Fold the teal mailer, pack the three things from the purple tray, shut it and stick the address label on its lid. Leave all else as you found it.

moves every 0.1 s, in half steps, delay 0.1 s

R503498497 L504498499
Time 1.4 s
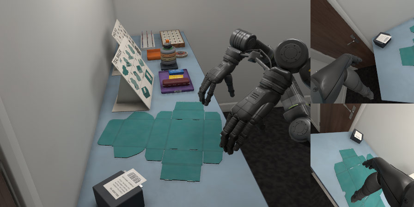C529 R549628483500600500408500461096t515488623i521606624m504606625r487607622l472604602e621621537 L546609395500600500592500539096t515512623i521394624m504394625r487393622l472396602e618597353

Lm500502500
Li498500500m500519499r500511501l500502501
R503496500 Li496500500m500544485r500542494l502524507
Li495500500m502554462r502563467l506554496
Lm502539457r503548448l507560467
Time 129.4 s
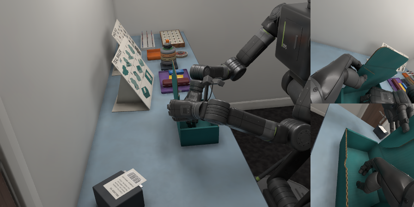C529 R529673514500600501449501414024t515527624i524566625m507567625r491540566l479539559e589646591 L511633489497537593600500504001t517463622i522447625m506447624r487446620l472446608e607650450

L500502500
R509528505
hold
Ri501505502 Li497522488m499515490r501503499
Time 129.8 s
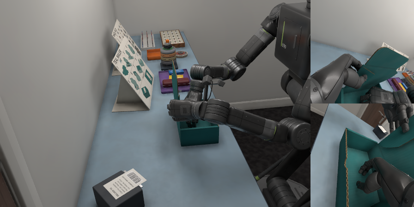C529 R529673514500600501449501414024t515528624i524566625m507567625r491540566l479539559e589646591 L511633489497537593600500504001t517463622i522447625m506447624r487446620l472446608e607649450

R508528506t500499501
Ri501506502
hold
hold
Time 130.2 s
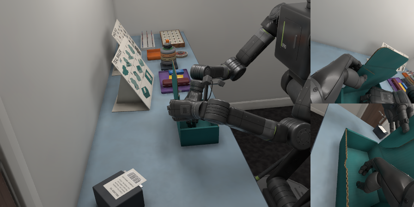C529 R529673514500600501449501414023t515527625i523565626m507567625r491540566l479539559e589646591 L511632489497537593600500504001t517463622i522447625m504447624r488446620l472446608e607649450

R498500501500500500500 L498500501
Ri502507501
hold
Rt500500499
Ri500502500
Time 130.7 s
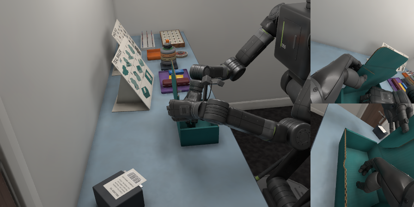C529 R529673514500600501449501414026t515527624i525569626m507567625r491540566l479539559e589646591 L511632489497537593600500504001t517463622i522447625m504447624r488446620l472446608e607649450

R501498502500500500500
Ri500501500
Ri499500500
Ri499499500
Rt500498500i499501500m500502500
R504498502t500492500i500507499m500508500 L501504502499500498500
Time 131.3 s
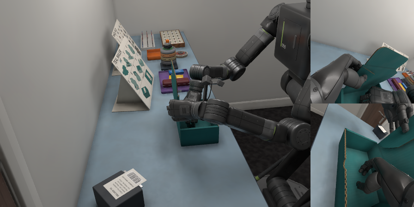C529 R529673513500600501449501414026t515527624i524569626m507567625r491540566l479539559e589646590 L511632489497537593600500504001t517463622i522447625m504447624r488446620l472446608e607649450

Rt500487500i500511499m500513500 L501510502498500494500
R503500503t500484500i500514500m500516500 L500510503499500493500
R503498503t500483500i500515500m500517500 L501510502
R507480502t500484500i500515500m500516500
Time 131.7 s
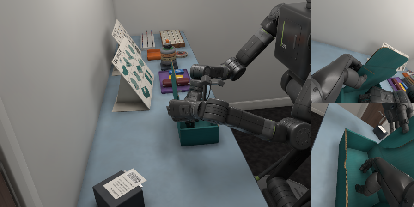C529 R529673514500600501449501414056t515511624i524583625m507583625r491540566l479539559e589646591 L510633489498537593600497504001t517463622i522447625m504447624r488446620l472446608e606649450

R513454503e486488509
R516424507e471472521
R519404513e460460527
R517406533500496500500e460454546
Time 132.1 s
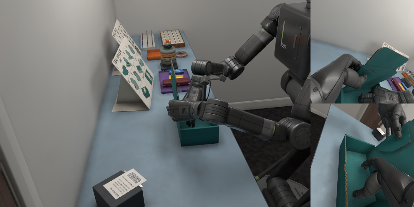C529 R531663514500600501449500414082t515498624i524595625m507596625r491540566l479539559e584642594 L510633489498536593600497503001t517463622i522447625m504447624r488446620l472446608e606649450

R513424560500492500500e469458567
R507446587499488498500e485468585
R504464608499484498500
R496482615499480498500
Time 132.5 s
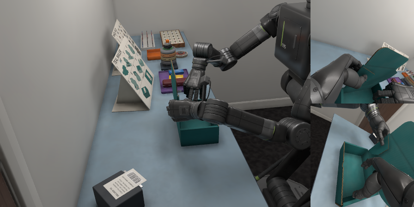C529 R534649526499600500454500411082t515498624i524596625m507596625r491540566l479539559e581635609 L510633489498536593600497503001t517463622i522447625m504447624r488446620l472446608e606649450

R488494618499478498500
R482500620500478497500 Lr500504498
R481500619502478499500
R482502620500478500500
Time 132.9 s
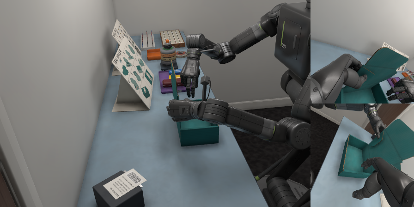C529 R531648549500600500467500405082t515498624i524596625m507596625r491540566l479539559e585633625 L510633489498537593600497504001t517463622i522447625m504447623r488447620l472446608e606649450

R483502618500478500500
R480502617500480500500
R477502617502480499500
R473502615502480499500e507466543
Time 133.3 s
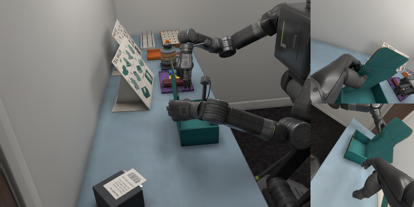C529 R528648573500600500481500402082t515498624i524596625m507596625r491540566l479539559e590629636 L510633489498537593600497504001t517464622i522447625m504447623r488447620l472446608e606649450

R470504615502482499500
R470504615500482500500
R470504612500482500500
R470504612500482500500
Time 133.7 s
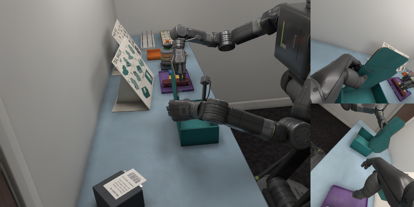C529 R522650596500600499494499400082t515498624i524596625m507596625r491540566l479539559e590622642 L510633489498537593600497504001t517464622i522447625m504447623r488447620l472446608e606649450

R471510607500484500500
R475520593501488502500
R482534572
R490530544
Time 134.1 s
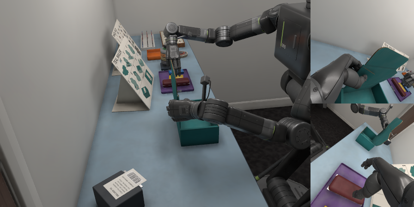C529 R517652614500600499503499400082t515498624i524596625m507596625r491540566l479539559e587618642 L510633489498537593600497504001t517464622i522447625m504447623r488447620l472446608e606649450

R497516518
hold
hold
hold
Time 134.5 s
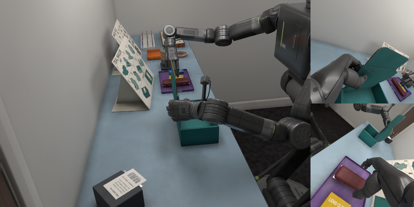C529 R516656620500600499504499400082t515498624i524596625m507596625r491540566l479539559e586617642 L510633489498537593600497504001t517464622i522447625m504447623r488447620l472446608e606649450

hold
R503520500t500505500i500496500m500496500
R506540501t500506500i500495500m500495500
R506550501t500506500i500495500m500495500
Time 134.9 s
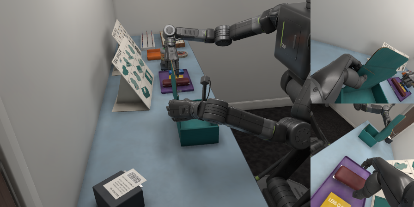C529 R516658620500600500504500400077t515501624i524593625m507594625r491540566l479539559e587619641 L510633489498537593600497504001t517464622i522447625m504447623r488447620l472446608e606649450

R504546499t500506500i500494500m500495500 Lt496472486r501505498
R502540499t500506500i500495500m500495500
R502536499t500505500i500495500m500495500
R502520499t500505500i500495500m500495500
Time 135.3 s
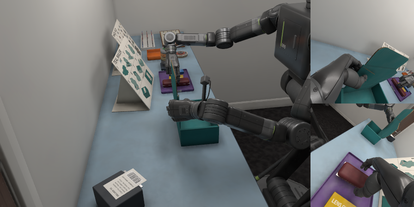C529 R516668620500600500504500400063t515508624i524586625m507587625r491540566l479539559e587621640 L510633489498537593600497504001t517464622i522448625m504447623r488447620l472446608e606649450

R502508499t500505500i500495500m500495500
Rt500504500i500495500m500495500
Rt500504500i500495500m500495500
Rt500499500i500499500m499500500
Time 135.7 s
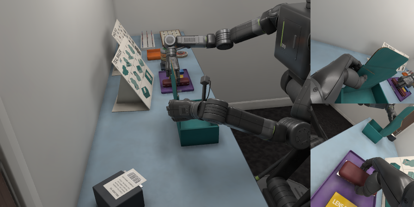C529 R516670620500600500504500400054t515512624i524581625m507581625r491540566l479539559e587622640 L510633489498537593600497504001t517464622i522448625m504447623r488447620l472446608e606649450

Rt500507500i500498500m500498500r500500499
Rt501514499i499495500m500495499r500500497l500500498
Rt501519497i499492499m500492498
Rt501517497r500500497l501500497
Rt501517497i499490499m500490498r500500497
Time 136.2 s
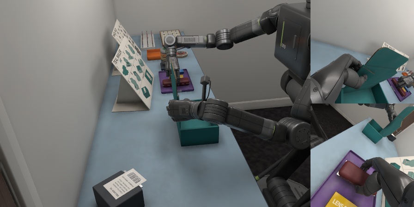C529 R516670620500600500504500400051t515514624i524580625m506581625r491540562l479539557e587622640 L510633489498537593600497504001t517464622i522448625m504447623r488447620l472446608e606649450

Rl501501497
R503496497r499500497
Rl500500498
R502496499r500501497l500500498
hold
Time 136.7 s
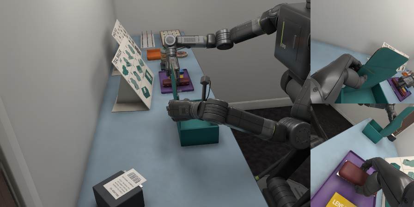C529 R517670620500600500504500400051t515514624i524580625m507580625r490540559l479540554e588622640 L510633489498537593600497504001t517464622i522448625m504447623r488447620l472446608e606649450

hold
Rr499501499l500501499
R502482496
R502458493500502500500
R506430479500512500500m499491498r500501499l500501499
